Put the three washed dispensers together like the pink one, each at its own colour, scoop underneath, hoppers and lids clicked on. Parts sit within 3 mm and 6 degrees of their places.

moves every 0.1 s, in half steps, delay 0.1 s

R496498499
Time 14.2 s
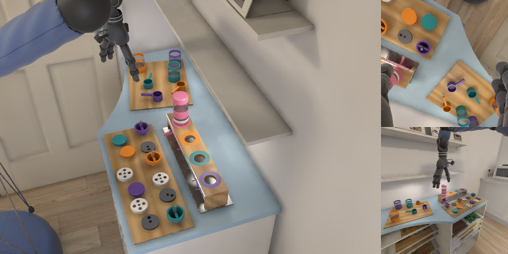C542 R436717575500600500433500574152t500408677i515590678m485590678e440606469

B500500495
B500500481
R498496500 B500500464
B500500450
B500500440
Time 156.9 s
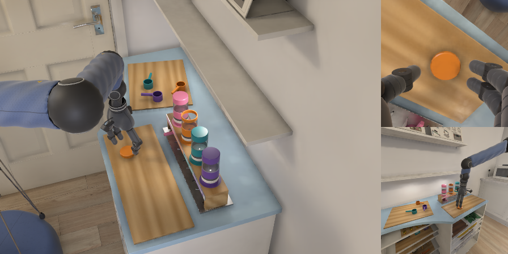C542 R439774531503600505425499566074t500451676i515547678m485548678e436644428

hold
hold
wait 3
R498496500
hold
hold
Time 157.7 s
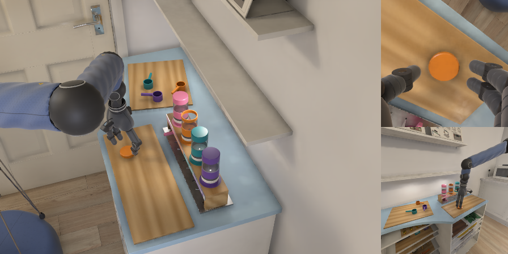C542 R439774531503600506425498566074t500451676i515547678m485548678e437645428

hold
R500516504500500498500t500505501i500495500m500495500
R500536506
R498538504502500498500t500505500i500495500m500495500
R498528502t500505500i500495500m500495500
R496514500t500505500i500495500m500495500
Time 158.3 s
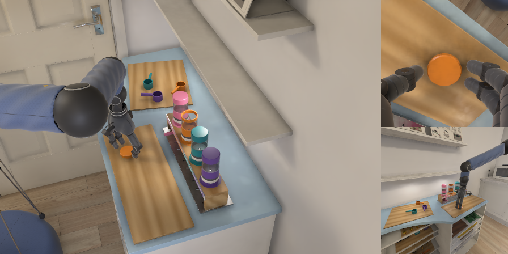C542 R440780532504600506425499566065t500456677i515543678m485544678e438649429

Rt500505500i500495500m500495500
Rt500505500i500495500m500495500
Rt500506500i500495500m500495500
Ri500495500m500495500
Rt500501500i500494500m500499500
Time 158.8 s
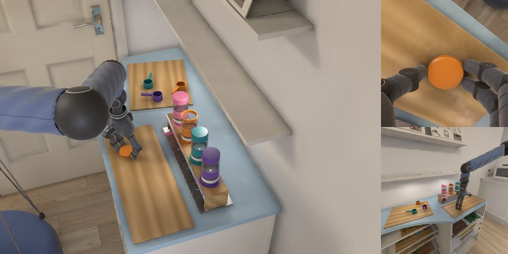C542 R440782532504600506425499566053t500462677i515538678m485537678e438650429

hold
Rt500506498i500496499m500495499
Rt500518495i500488497m500487497
R500498500t500528491i500480494m500479494
R500484500t500529490i500478494m500477493
R502464500i500478494m500476493
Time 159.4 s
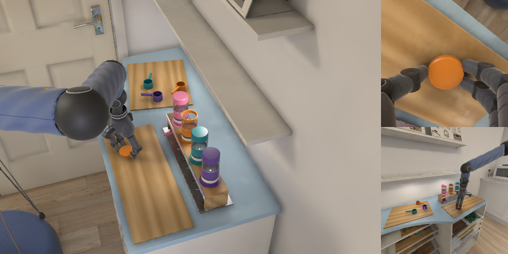C542 R440782532504600507425499566048t500465676i515536678m485535678e438650429

R514438499e487470485
R530420498m500477494e480456482
R546408496i500478494
R552406494
R556406495
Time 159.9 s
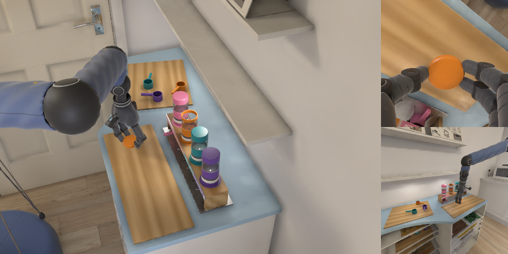C542 R446766531504600507425499566047t500466676i515535678m485535678e434642425

R558408495e483460493
R562410497e486458501
R566414501
R575422504
R583432507
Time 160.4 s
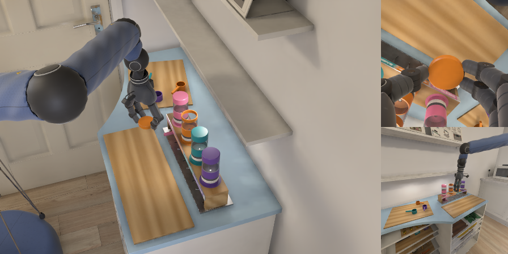C542 R463742530504600507425498566047t500466676i515535678m485535678e430631423

R591450512e509478541
R596466520e514482553
R594484524e521494560
R589498527e525504562
R570506522e522510550
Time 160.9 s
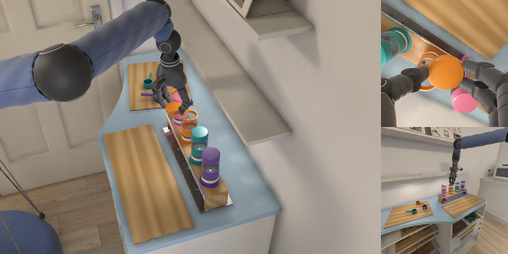C542 R488731534503600507425498566047t500466676i515535678m485535678e432626434

R546506516e515510535
R521504508
hold
hold
hold
